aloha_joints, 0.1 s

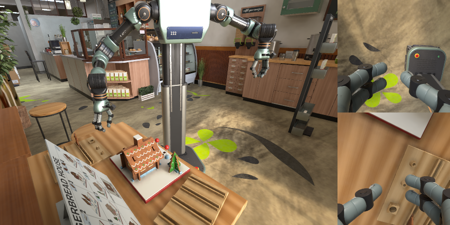R joints -16 51 90 48 -72 39, 353 -516 139, 4 -4 -100, 79 -61 5, 30, tips 0 -24 145, 12 23 147, -12 23 146. L joints -13 72 128 68 -90 125, 350 380 332, 0 0 -100, -1 -100 0, 17, tips 0 18 146, 12 -17 147, -12 -17 146. Torso joints 891. Base. Camera 1146 -394 546, -88 24 -42, 27 96 -2
[-0.229, 1.249, 2.232, 1.180, -1.579, 2.187, 0.14, 0.000, 0.018, 0.146, 0.012, -0.017, 0.147, -0.012, -0.017, 0.146, -0.274, 0.882, 1.576, 0.843, -1.262, 0.673, 0.24, 0.000, -0.024, 0.145, 0.012, 0.023, 0.147, -0.012, 0.023, 0.146, 0.891, 0.000, 0.000, 0.000]

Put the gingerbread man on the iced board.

[-0.228, 1.248, 2.233, 1.179, -1.580, 2.187, 0.14, 0.000, 0.019, 0.146, 0.012, -0.017, 0.146, -0.012, -0.017, 0.146, -0.347, 0.990, 1.488, 0.967, -1.133, 0.699, 0.24, 0.000, -0.024, 0.145, 0.012, 0.024, 0.146, -0.012, 0.023, 0.146, 0.891, 0.000, 0.000, 0.000]
